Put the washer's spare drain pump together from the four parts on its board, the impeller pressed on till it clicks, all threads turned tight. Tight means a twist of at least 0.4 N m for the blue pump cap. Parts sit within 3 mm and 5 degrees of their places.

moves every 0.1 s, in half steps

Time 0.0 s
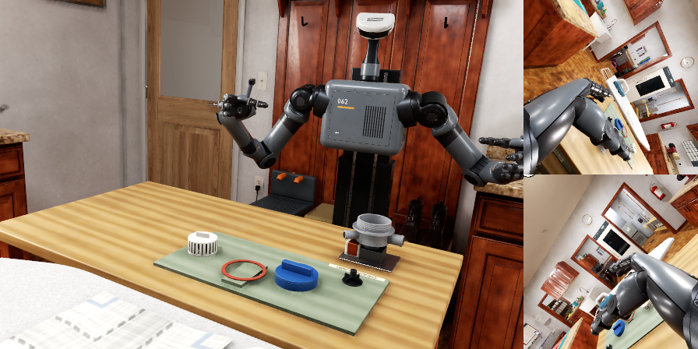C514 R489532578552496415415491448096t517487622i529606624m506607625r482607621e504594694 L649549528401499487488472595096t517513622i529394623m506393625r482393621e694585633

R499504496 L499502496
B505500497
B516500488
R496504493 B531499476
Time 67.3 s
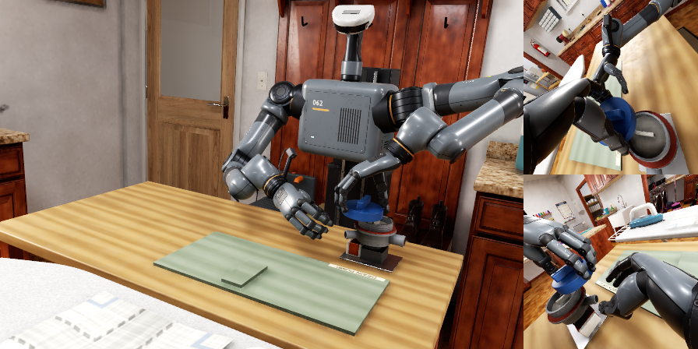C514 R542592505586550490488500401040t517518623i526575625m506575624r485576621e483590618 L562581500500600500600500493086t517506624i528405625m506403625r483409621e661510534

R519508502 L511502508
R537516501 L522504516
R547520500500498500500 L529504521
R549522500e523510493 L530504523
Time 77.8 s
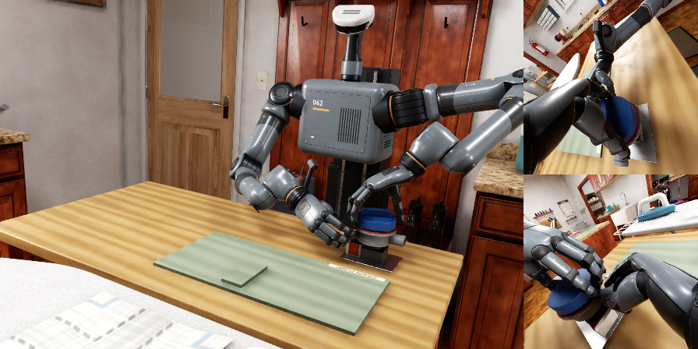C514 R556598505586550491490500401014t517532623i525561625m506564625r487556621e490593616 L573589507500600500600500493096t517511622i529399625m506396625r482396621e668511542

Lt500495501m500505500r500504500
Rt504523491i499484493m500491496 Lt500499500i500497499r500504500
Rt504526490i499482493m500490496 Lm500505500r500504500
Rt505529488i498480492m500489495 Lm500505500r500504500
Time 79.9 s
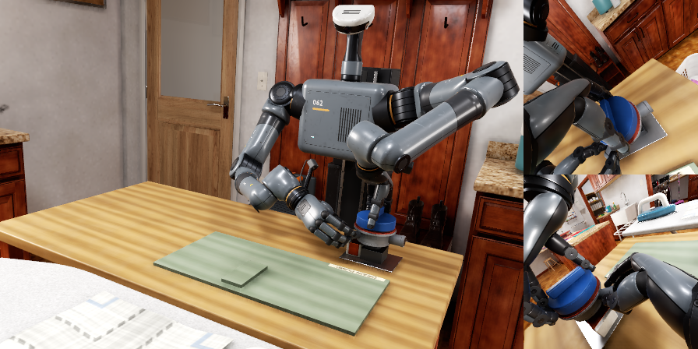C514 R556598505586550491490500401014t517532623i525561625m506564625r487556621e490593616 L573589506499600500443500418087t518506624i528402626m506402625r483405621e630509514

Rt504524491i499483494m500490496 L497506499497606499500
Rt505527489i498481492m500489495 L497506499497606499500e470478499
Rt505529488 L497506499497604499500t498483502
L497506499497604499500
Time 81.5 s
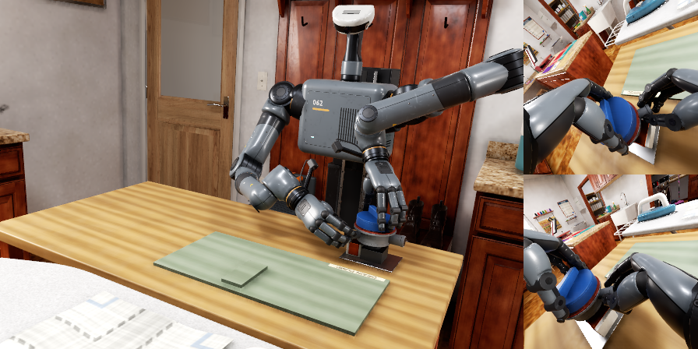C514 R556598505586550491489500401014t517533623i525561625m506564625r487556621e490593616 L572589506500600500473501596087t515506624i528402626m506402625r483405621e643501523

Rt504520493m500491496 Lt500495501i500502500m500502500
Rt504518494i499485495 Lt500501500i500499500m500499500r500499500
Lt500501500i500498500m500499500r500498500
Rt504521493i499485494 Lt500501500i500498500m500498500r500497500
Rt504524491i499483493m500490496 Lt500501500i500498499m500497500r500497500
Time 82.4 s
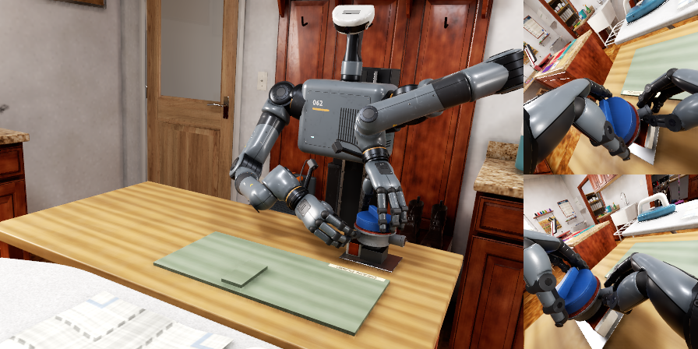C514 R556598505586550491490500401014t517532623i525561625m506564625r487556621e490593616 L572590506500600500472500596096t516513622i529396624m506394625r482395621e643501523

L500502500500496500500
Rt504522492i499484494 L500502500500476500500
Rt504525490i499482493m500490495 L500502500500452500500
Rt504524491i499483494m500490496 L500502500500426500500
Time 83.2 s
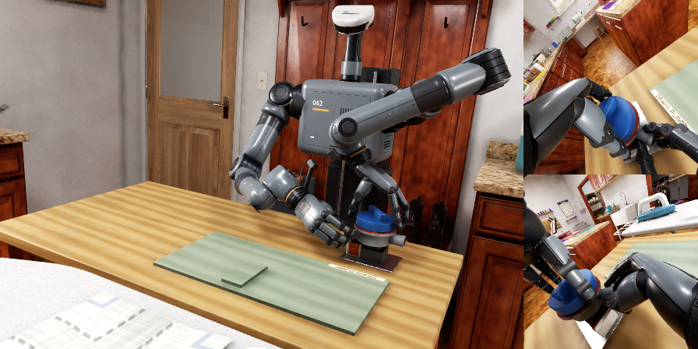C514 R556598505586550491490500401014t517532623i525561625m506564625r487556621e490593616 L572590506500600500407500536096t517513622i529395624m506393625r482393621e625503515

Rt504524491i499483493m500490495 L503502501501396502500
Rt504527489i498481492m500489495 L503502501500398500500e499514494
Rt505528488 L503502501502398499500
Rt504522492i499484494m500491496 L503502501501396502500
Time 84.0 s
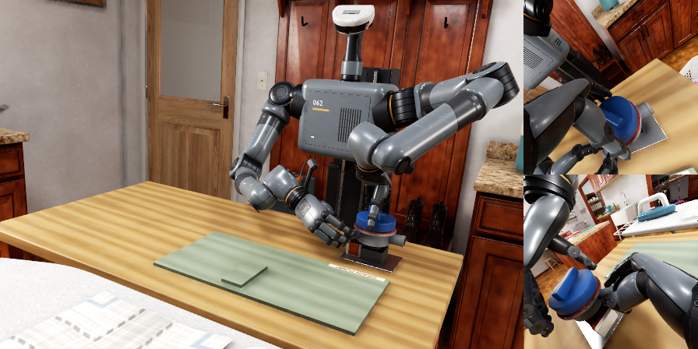C514 R556598505586550491490500401014t517532623i525561625m506564625r487556621e490593616 L573590507501600500465500406096t517513622i529395624m506393625r482393621e633510515

Rt504527489i498481492m500489495 L503502501501396502500
Rt505528488i498480492 L501502502499396503500
L501502502499398503500
Rt504521492i499484494m500490496 L501502502501396502500
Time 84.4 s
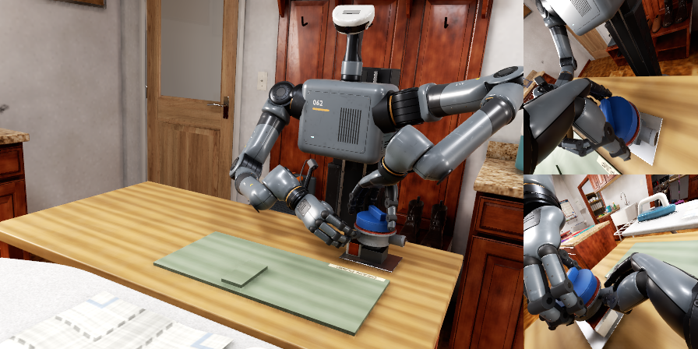C514 R556598505586550491490500401013t517533623i525561625m506564625r487556621e490593616 L573590507501600500542499409096t517513622i529395624m506393625r482393621e649511523

Rt504520493i499485494m500491496 L501502502499396503500
Rt504523491i499483493m500490495 L501502502499396503500
Rt505527489i498481492m500489495 L499500503499400503500
Rt505528488 L499500503499418503500
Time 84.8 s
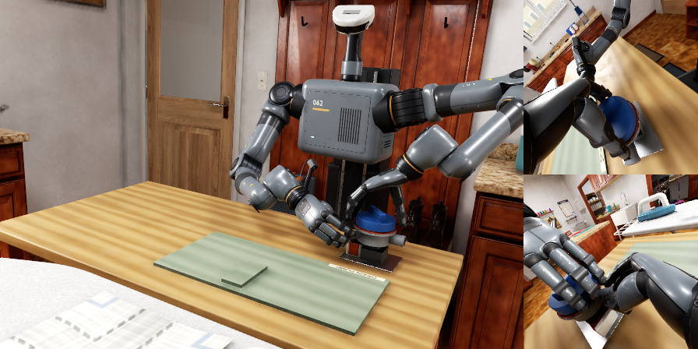C514 R556598505586550491490500401013t517532623i525561625m506564624r487556621e490593616 L573590507501600501594499465096t517513622i529395624m506393625r482393621e664511536

L498500501499440503500
Rm500488495 L498502501499468503500
L498502501498490501500
L500502500
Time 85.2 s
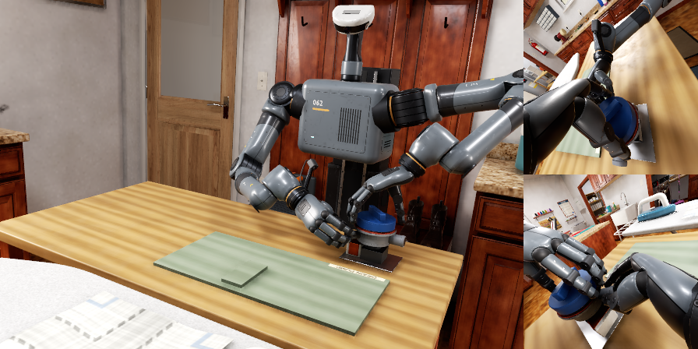C514 R556598505586550491490500401013t517533623i525561625m506564625r487556621e490593616 L573590507500600500600500493096t517513622i529395624m506393625r482393621e668511542

hold
hold
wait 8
Lt500488502i500505501m500505500r500505500
hold
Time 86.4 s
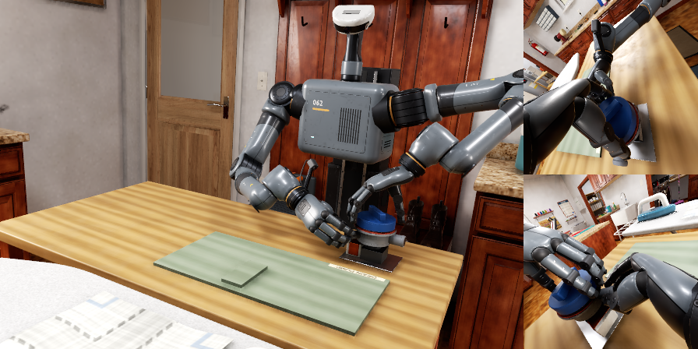C514 R556598505586550491490500401013t517533623i525561625m506564625r487556621e490593616 L573590507500600500600500493096t517510622i529396624m506394625r482395622e668511542

Li500504500
Lt500499500i500497499m500504499r500504500
hold
Lm500505500r500504500
Lt500497501i500499500m500501501r500504500
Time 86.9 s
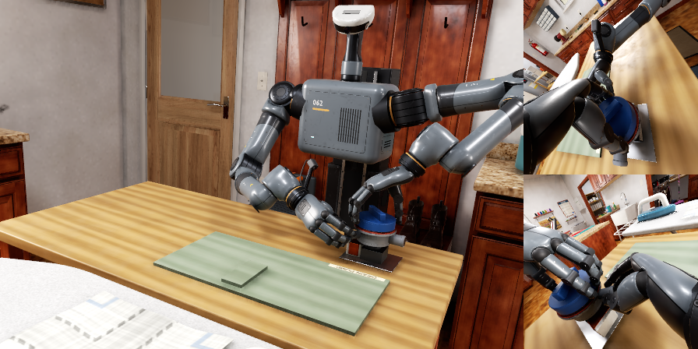C514 R556598505586550491490500401013t517533623i525561625m506564625r487556621e490593616 L573590507500600500600500493089t517506623i529398625m506401624r483402621e668511542

Lt500489502i500503501m500503501
Lt500481502i500508502m500505500
Lt501476501i499511502m500507500
L498504501500512500500m500508500
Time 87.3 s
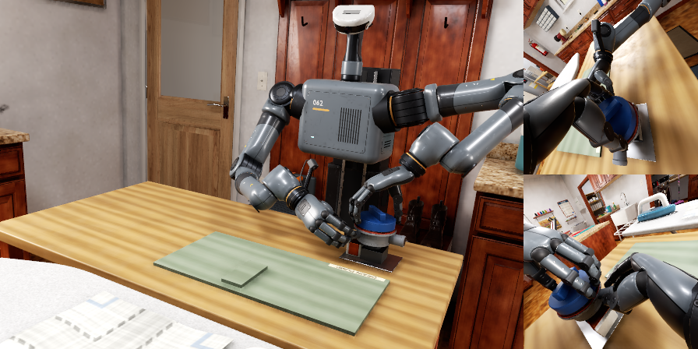C514 R556598505586550491490500401013t517533623i525561625m506564625r487556621e490593616 L573590507500600500600500492085t517502624i528401626m506400625r483405621e668511542

Rt505524491i499482493m500489495 L497504499500534500500
Rt504523491i499483493 L497504499500558500500i500508502
Rt504518494i499485494m500491496 L498504501499580498500
L498504501499594498500t500479501e443494437
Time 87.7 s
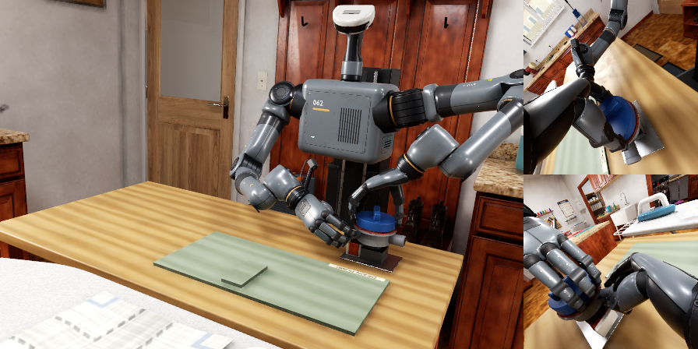C514 R556598505586550491489500401014t517532623i525561625m506564625r487556621e490593616 L574590507500600499585500447085t517502624i528400625m506401624r483405621e663511535

L496504502502596499500
Rt504521493m500491496 L496504502499596498500
Rt504519493 L496504502499598498500
Rt504521493 L496504502499598498500e425498451
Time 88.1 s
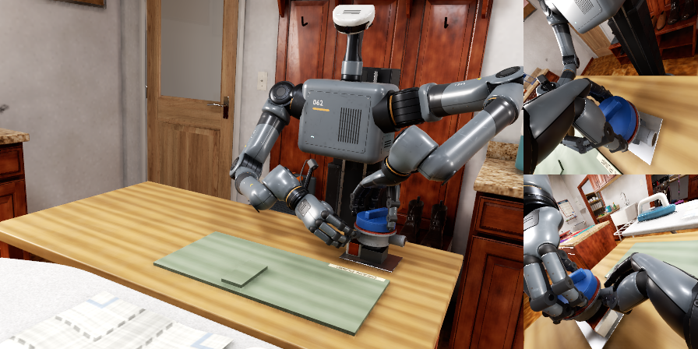C514 R556598505586550491490500401014t517532623i525560624m506564624r487556621e490593616 L574590507499600500528500404085t517503624i528401626m506401624r483405621e649511522

Rt504524491i499483493m500490495 L496504502499596498500
Rt504521493i499485494m500491496 L496504502499596498500
Rt504524491i499483493m500490496 L496504502499596498500e435490475
Rt505527489i499482492m500489495 L497504504497598499500
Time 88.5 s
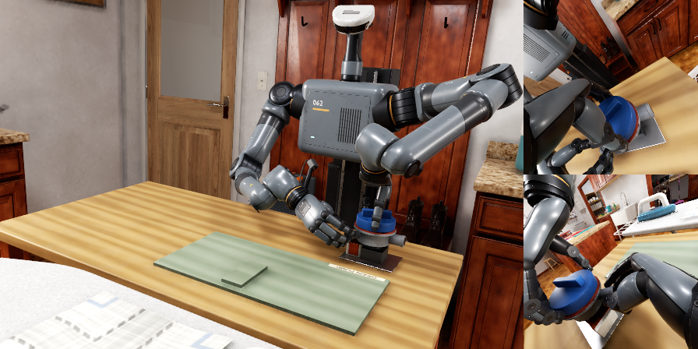C514 R556598505586550491490500401014t517532623i525560624m506564624r487556621e490593616 L573590506499600501458500409085t517503624i528401626m506401624r483405621e634510515

Rt505529488i498481492 L497504504497598499500
Rt505528488 L497504504499598498500
L497504504497596499500e467480497
L497504504497596499500
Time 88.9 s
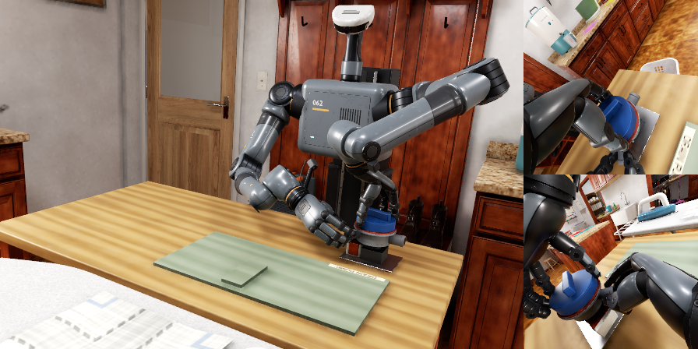C514 R556598505586550491490500401013t517532623i525560624m506564624r487556621e490593616 L573590506500600500409500459085t517503624i528400626m506401624r483405621e625508513

L499506503497598499500
L498504501498590501500
L499504503500580500500e507478510
L501504502500566500500
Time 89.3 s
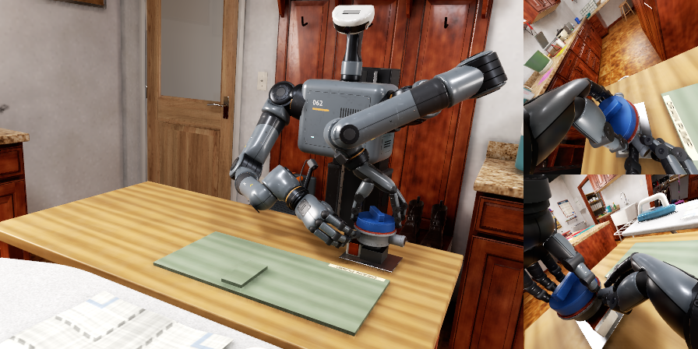C514 R556598505586550491490500401013t517532623i525560624m506564624r487556621e490593616 L572590506500600500402500522085t517502624i528400626m506401624r483405621e624504514

L500504500500552500500
L502504499500540500500
L502504499498532501500
L502504499498520501500
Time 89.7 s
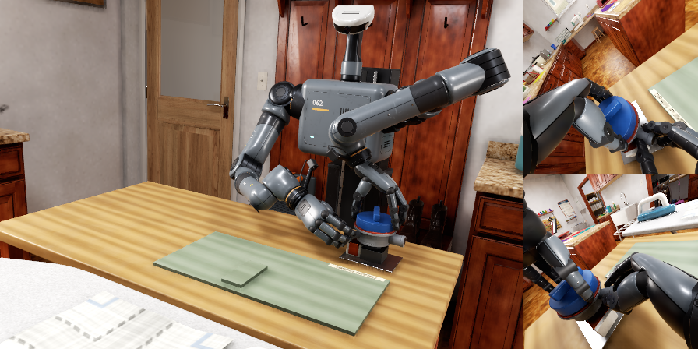C514 R556598505586550491490500401013t517532623i525561624m506564624r487556621e490593616 L572590506500600499412501548085t516502624i528400626m506401624r483405621e626502515

L502504499501508502500
hold
hold
L502504499500524500500t500475500i500510502m500509500
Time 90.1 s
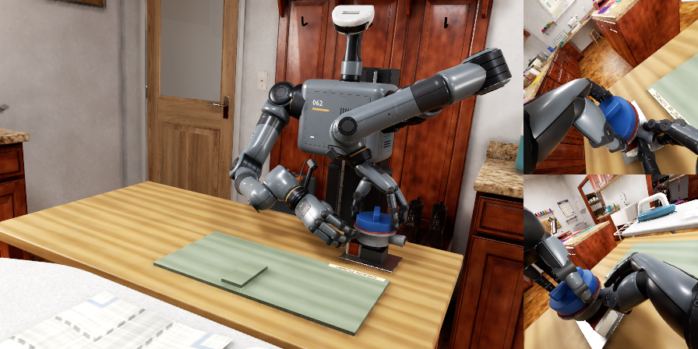C514 R556598505586550491490500401013t517532623i525560624m506564624r487556621e490593616 L572590506500600500414500551085t516502624i528401626m506401624r483405621e627502515

L502504499500548500500t501470500i500513503m500511501
L502504499500560500500t501469500i500514503e539488518
L502504499500564500500t502469500i500514503
L502504499500564500500i500514502
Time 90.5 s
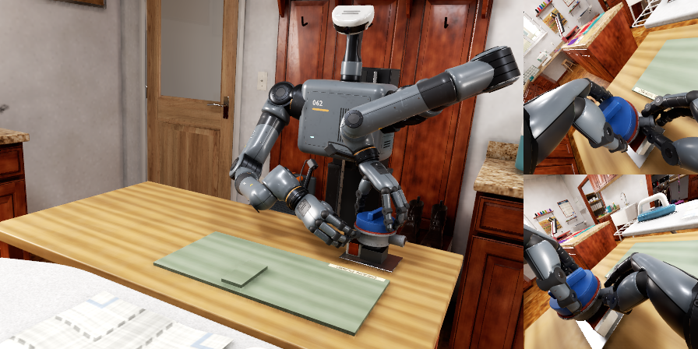C514 R556598505586550491490500401013t517533623i525561624m506564624r487556621e490593616 L572590506501600500445501583085t516503624i528401626m506401625r483405621e633501518

L502504499501564502500
Rt504525491i499482493 L501504497501556502500
Rt503519494i499486495m500492497 L500504500500548500500
Rt503523492i499485494 L498504501500542500500t496470499i500514503
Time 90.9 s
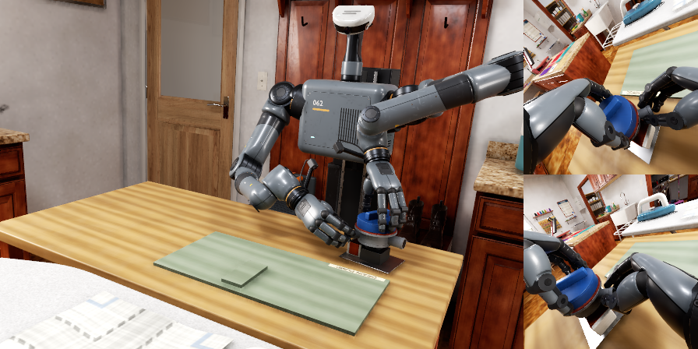C514 R556598505586550491489500401014t518529624i525558624m506561623r487556621e490593616 L573590506500600500479500598084t521500624i529399625m506400625r483405621e645502524

Rt504528489i499485494 L496504502500536500500t494471499i500516503m500512500
Rt504533486i499485493m500494497 L497504504500524500500t493473499i499518504m500514500
Li499520504
Rm500495498 Lt492474499i499520504
Rt503532486i499486494 Li500520504
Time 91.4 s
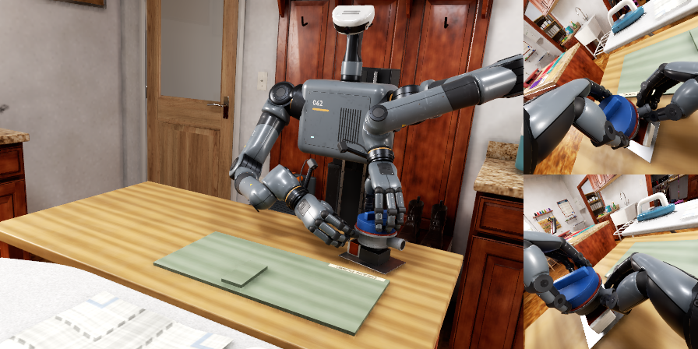C514 R556598505586550491489501401013t518529624i524557623m506559623r487556621e490593616 L572590505500600499490501599084t521499624i529397625m506399625r483405621e650503526

Rt502525491i499489496m500497499 Lt495480500i500515503m500511500
Rt500509498i500496499m500499500 Lt498493500i500505501m500504500
Rt500499500i500501500m500501500r500501500 Lt500501500i500499500m500499500r500499500
Ri500501500r500502500 Lt500502500i500499500m500499500r500498500
Rt500500499i500502500m500502500r500503500 Lt500502501i500499500m500499501r500497500
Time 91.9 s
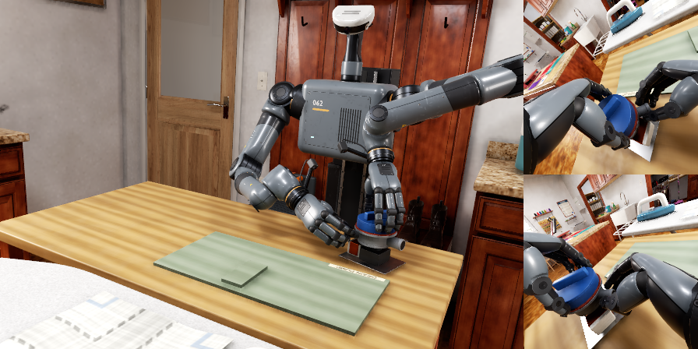C514 R556598505586550491489501401017t518525624i525558623m506560623r487557621e490593616 L572590506500600500491500600089t521500624i529394623m506396624r483404621e650504526

Rt500500499i500503500m500503500r500503500 Lt500502500m500499500r500497500
Rt500496499i501507500m500507500r499507500 L498504501t499507499m500498500r499493500
Rt500491500i501513501m500513501r499515500 Lt498510498m500498500r499493500
Rt499487500i501516502m500515502r499512500 Lt497509498r499494500
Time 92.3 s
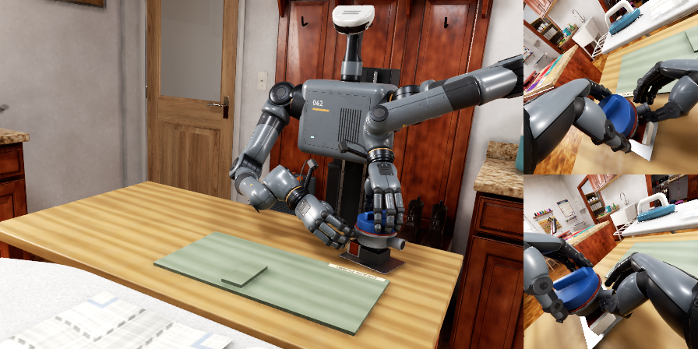C514 R556598505586550491489500401030t518521623i525566624m506568623r486566621e490593616 L572590506500600500493500600096t520508624i529393623m506393625r482397622e650504527

Rt499493500i501512501m500510501r499510500
Rt499498500r499507500 Lt498502499
Li500502501
Rt500501500i500501500
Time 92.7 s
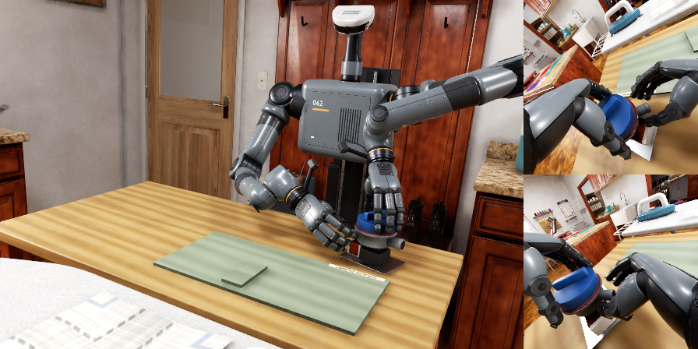C514 R556598505586550491489500401047t517514624i526578625m506578624r485578621e490593616 L572590506500600500493500600096t518512622i529393623m506393625r482394622e650504527

Rt500501500 Lt499501500
Li500502501
hold
R498502501 Lr500499499
R492498502 L501494502
R483492502 L499486503i500502501
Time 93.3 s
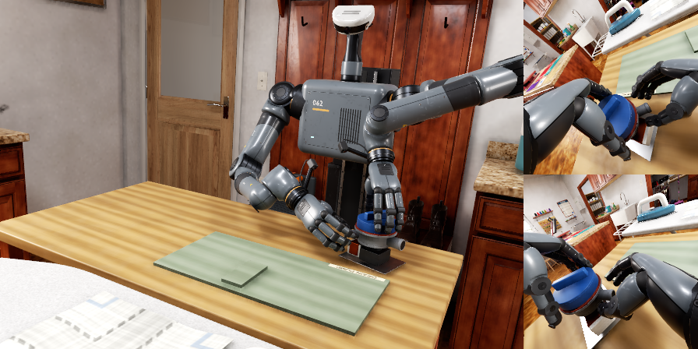C514 R555598505586550491489500401047t517515624i526578625m506578624r485578621e489593616 L572590506500600500493500600096t517513622i529394623m506393625r482393621e651504527

R479488502 L498482501i500502501
R474484502 L497478499498500501500
R462472504 L497468495496500502500i500499500
R446460505 L496456488495500503500
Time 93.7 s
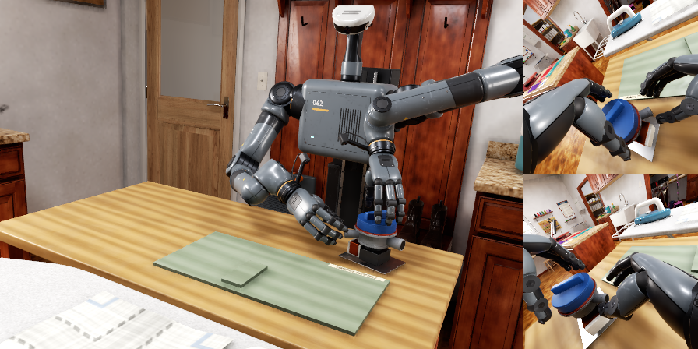C514 R549593506586550491489500401047t517515624i526578625m506578624r485578621e486591617 L572584505500600499493501600096t517513622i529396624m506393625r482393621e653503529

R438450507 L488444477488500506500
R438444507 L482436469482500509500
R451452505 L479442463479500511500
R466464504 L480454461479500511500e501490506
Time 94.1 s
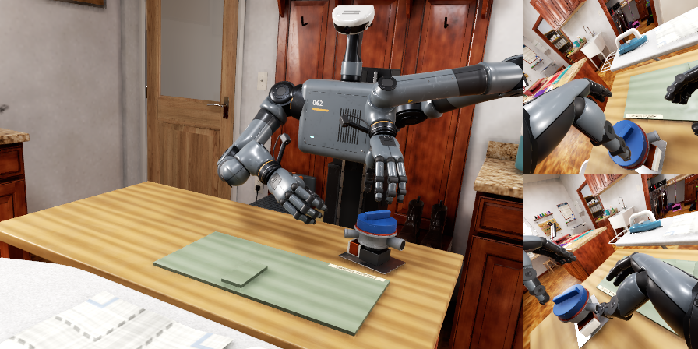C514 R537582507586550491489500401047t517515624i526578625m506578624r485578621e479587618 L568571499493599487492513599096t517513622i529394624m506393625r482393621e656503532

R483482502 L485468465482500509500e499490503
L490480476488500506500
L495494489493500504500
hold
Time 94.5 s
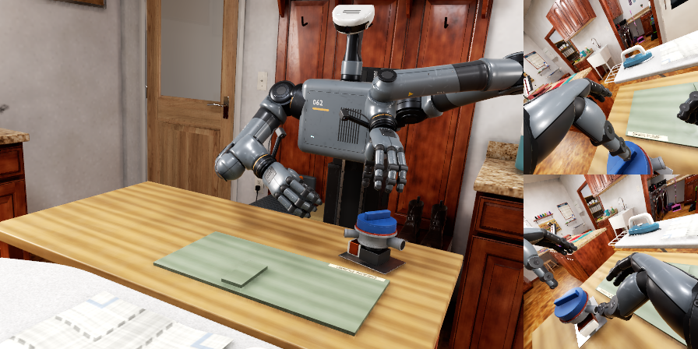C514 R534580507586550491489500401047t517515624i526578625m506578624r485578621e478586618 L566565493488597477492522597096t517513622i529394624m506393625r482393621e655502532

hold
L500502500
hold
hold
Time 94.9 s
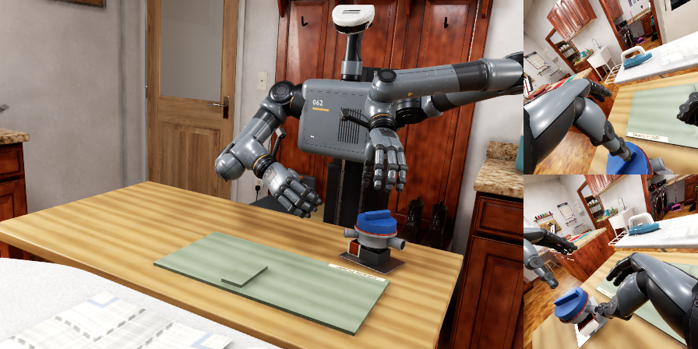C514 R534580507586550491489500401047t517515624i526578625m506578624r485578621e478586618 L565565493488597477492522597096t517513622i529394624m506393625r482393621e655502532

hold
hold
hold
hold
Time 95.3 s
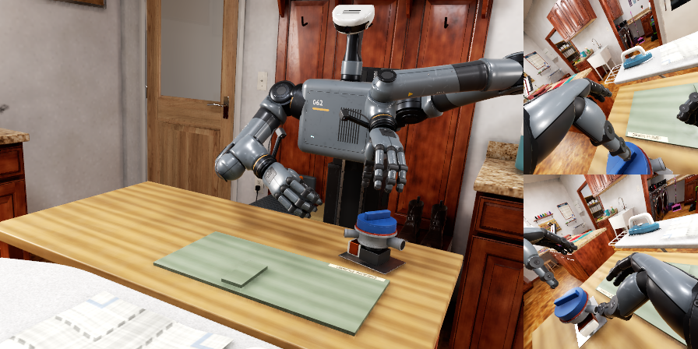C514 R534580507586550491489500401047t517515624i526578625m506578624r485578621e478586618 L565565493488597477492522597096t517513622i529394624m506393625r482393621e655502532

done
